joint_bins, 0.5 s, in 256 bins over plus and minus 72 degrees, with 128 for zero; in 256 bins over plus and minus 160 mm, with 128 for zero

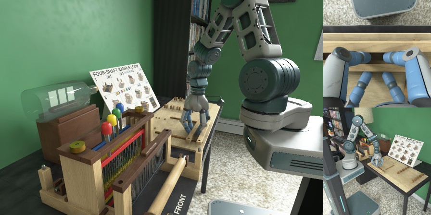R joints -49 95 20 134 0 26 -83, 362 -80 32, 0 0 -100, 81 59 0, 40, tips 0 -29 157, 29 0 157, 0 29 157, -29 0 157. Torso joints 510. Base. Camera 328 679 388, 23 -92 -33, -97 -25 2

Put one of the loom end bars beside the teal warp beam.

128 128 128 128 128 128 128 45 128 132 128 124 128 128 128 124 128 132 128 128 128 128 128 128
